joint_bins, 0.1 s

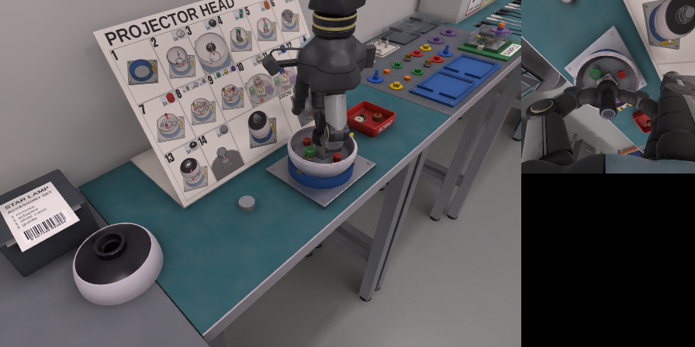R joints 72 44 45 109 -44 46 44, 554 -384 81, 0 0 -100, 69 -73 0, 31, tips 0 -29 158, 30 101 174, 0 25 160, -30 96 176. Torso joints 478. Camera 313 72 439, 49 -57 -66, -78 -62 -4

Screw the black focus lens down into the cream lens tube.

123 125 120 128 136 124 158 27 128 128 128 128 128 128 128 128 128 128 128 128 128
